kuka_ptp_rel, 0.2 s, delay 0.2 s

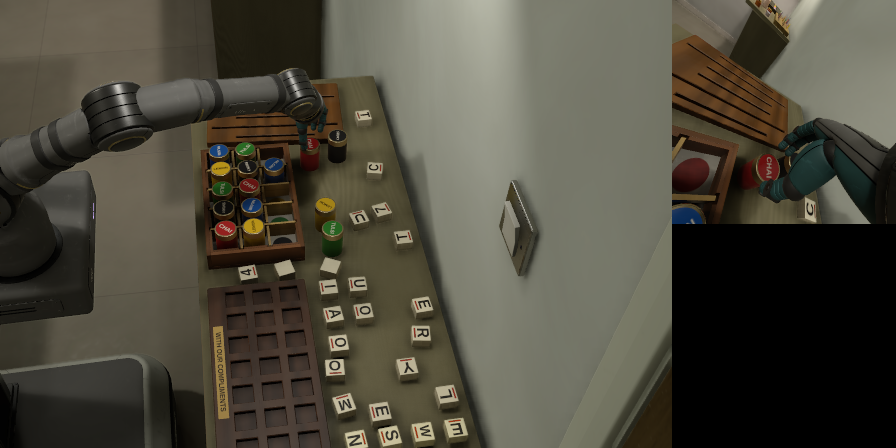R joints 15 52 43 72 -6 40 -48, 596 187 79, 0 0 -100, 51 86 0, 47, tips 12 10 105, 18 69 106, 3 69 106. Torso joints 489. Base. Camera 409 -987 1139, 14 66 -74, 98 -17 3

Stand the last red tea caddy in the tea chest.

PTP_REL {A1 -0.05, A2 1.11, A3 -0.31, A4 0.46, A5 -0.19, A6 -1.35, A7 -0.53}
GRIP(47.0)
